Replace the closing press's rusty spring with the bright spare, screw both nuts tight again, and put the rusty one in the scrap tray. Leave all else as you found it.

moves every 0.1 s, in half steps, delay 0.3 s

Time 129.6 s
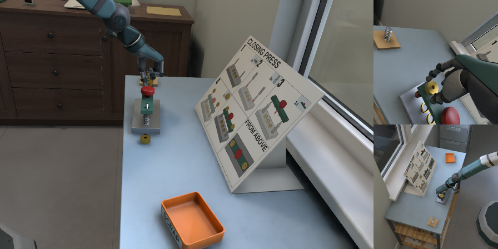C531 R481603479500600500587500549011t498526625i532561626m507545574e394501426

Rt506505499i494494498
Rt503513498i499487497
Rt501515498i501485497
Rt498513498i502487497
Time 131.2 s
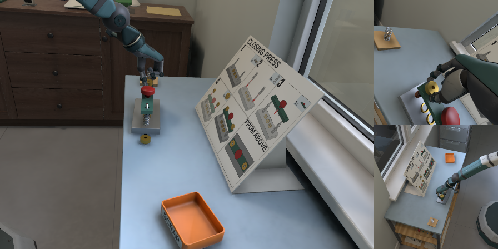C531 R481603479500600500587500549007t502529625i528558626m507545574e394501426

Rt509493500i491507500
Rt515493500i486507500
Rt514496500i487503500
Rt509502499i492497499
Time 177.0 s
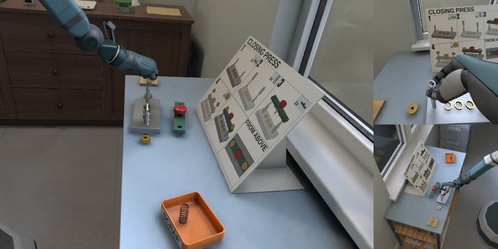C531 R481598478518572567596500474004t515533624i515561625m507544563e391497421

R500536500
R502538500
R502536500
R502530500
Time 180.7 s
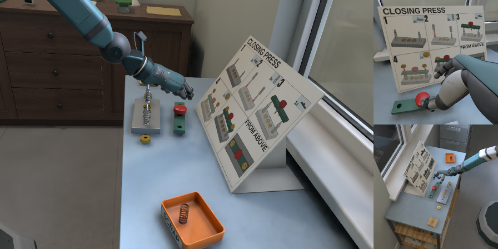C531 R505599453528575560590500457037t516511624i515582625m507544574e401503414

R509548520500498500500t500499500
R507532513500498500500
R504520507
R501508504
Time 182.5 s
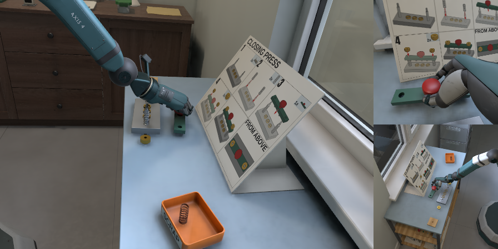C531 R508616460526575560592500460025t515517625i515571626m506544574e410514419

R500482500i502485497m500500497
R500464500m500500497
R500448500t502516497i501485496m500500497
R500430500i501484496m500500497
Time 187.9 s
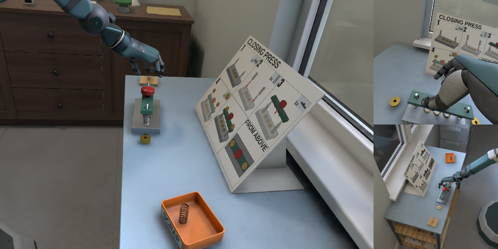C531 R482592471509589545600493493034t515513624i515580626m506544574e386493417

R497498544477470498500
R499500544477470498500
R497500544479470497500
R497506544479470497500
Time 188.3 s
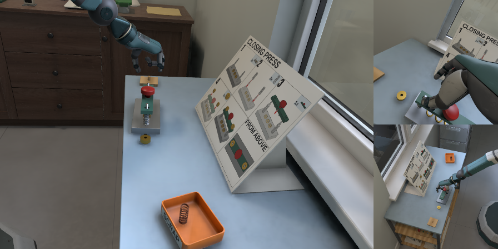C531 R481592480502595530598493516034t515513624i515580626m506544574e388495421

R497512544479470497500
R497528544481470497500
R496544542481470497500
R497562530487480497500
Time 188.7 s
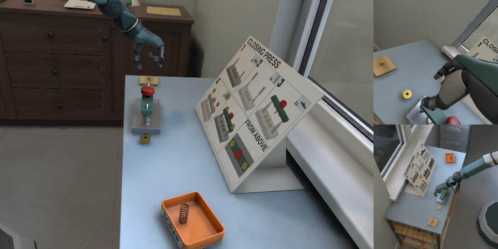C531 R480592488499599514592495538034t515513624i515580626m506544574e390498426

R497570513494490500500
R497562505
R499544502
R500524500
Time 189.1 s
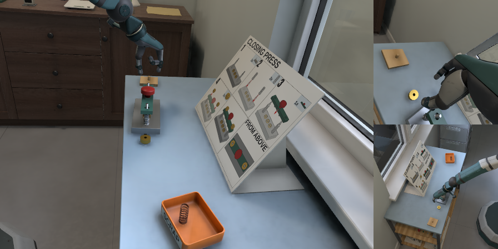C531 R480601495500600500583500556034t515513624i515580626m506544574e395505432

hold
R500500500
hold
hold
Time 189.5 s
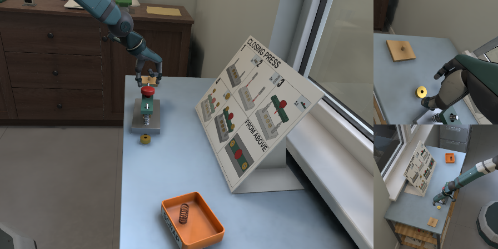C531 R480611496500600500582501557034t515513624i515580626m506544574e398509435

hold
R500510500t500505500i500495500
R502522501
R505536503t500505500
R502542501t500504499i500496499
R500542500t500501500i500499500
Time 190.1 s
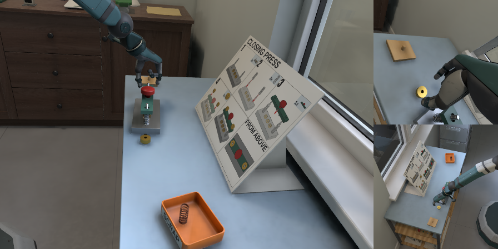C531 R480611496500600500582500557033t515513624i515580626m506544574e398509435

R500532500
R500522500
R500512500
R500506500
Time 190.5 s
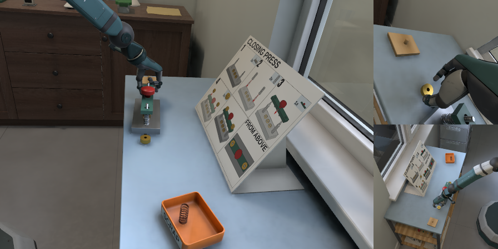C531 R480619496500600500582501557025t516519624i515574625m506544574e401514437

hold
hold
hold
Rt500505500i500494500
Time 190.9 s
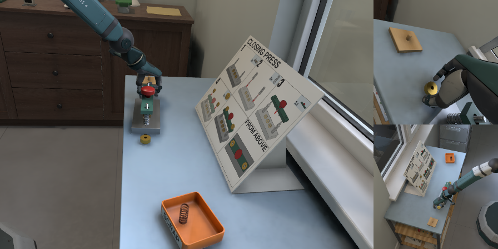C531 R480623496500600500582500557026t515518624i515575626m506544574e402515437

hold
Ri500494500
Rt500504500i500493500
Rt500504500i500494500
Rt499504500i500493500
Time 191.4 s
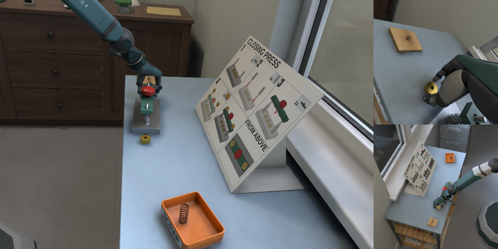C531 R480623496500600500582500557020t515522624i515570626m506544574e402515437

Rt499500500i500497500
Rt500504499i501494498
Rt501508498i501491497m500500497
Rt501512497i501489496
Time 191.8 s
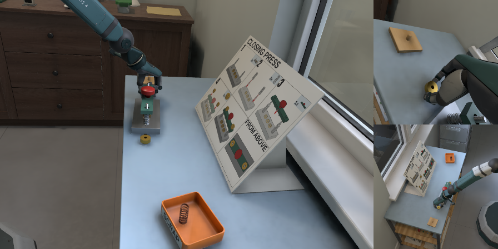C531 R480623496500600500582500557015t515524625i515565626m506544574e402515437

R500494500i501490497m500500497
R500484500m500500497
R500470500m500500497
R500458500m500500497
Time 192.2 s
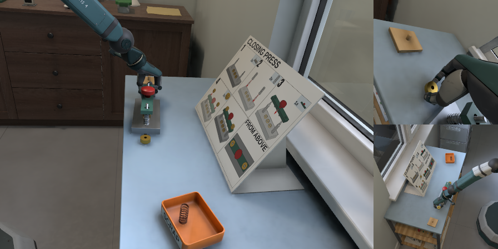C531 R480623496500600500582500557014t515524624i515563625m507544572e402515437

R500440500
R500426498m500500497
R500416492
R501414481500504500500
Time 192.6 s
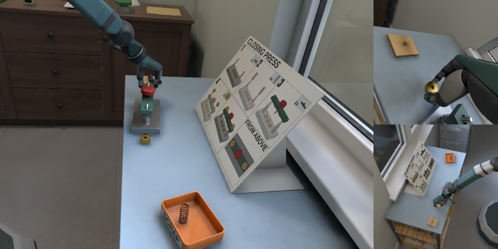C531 R480616496500600500582500557014t515525624i515564625m507544568e400513436

R503430462500506500500m500500497
R503462439500510500500
R506490433500510500500
R504502441500508500500
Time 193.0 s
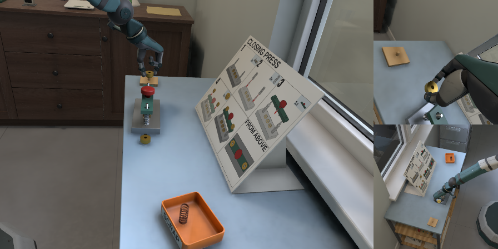C531 R480599494500600500583500556014t515525624i515564625m507544566e395505432

R504508460498506500500
R502514477
R501514489
hold
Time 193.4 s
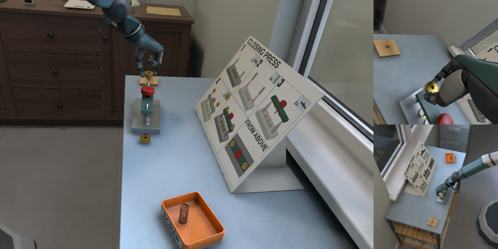C531 R481597481500600500586500550014t515525624i515564625m507544563e392500426

hold
hold
R502502500
R500506498
R500510498
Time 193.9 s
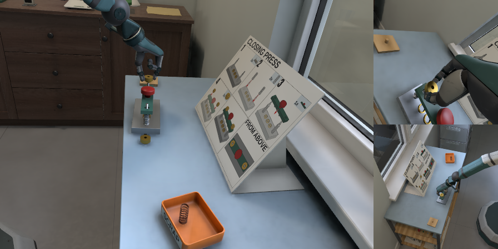C531 R481599479500600500587500550014t515525624i515564625m507544563e393500425

R500510498
R500510500
R500510500
R500508500
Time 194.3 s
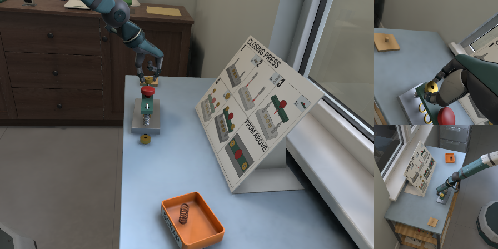C531 R481600479500600499587500550014t515525624i515564625m507544563e393500425

hold
hold
hold
Rt500505499i501495499m500500501
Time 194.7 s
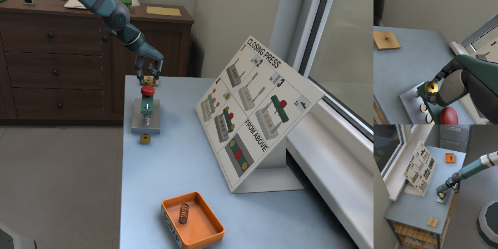C531 R481602479500600499587500550014t515525624i515564625m507544563e394501425

Rt500496500i500504500m500500502
Rt498495500i502505500m500500503
Rt492497500i507503500m500500503
Rt486502500i513498500m500500503
Rt484507500i515493500
Rt489509500i510492500m500500502
